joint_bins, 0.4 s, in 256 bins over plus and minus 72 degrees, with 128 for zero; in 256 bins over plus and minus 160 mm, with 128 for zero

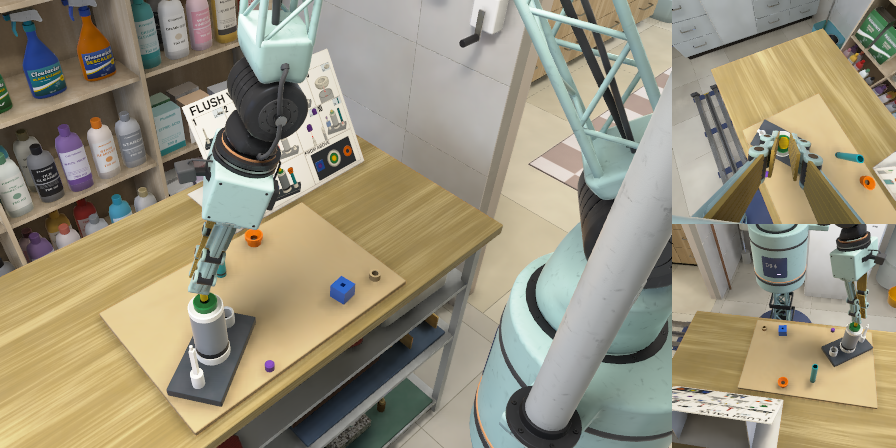R joints -34 29 141 143 12 17, 497 369 232, 20 29 -94, 82 -57 0, 19. Torso joints 284. Camera -122 676 946, 53 -52 -67, -68 -74 3

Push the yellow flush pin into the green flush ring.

128 131 129 137 131 119 0 128
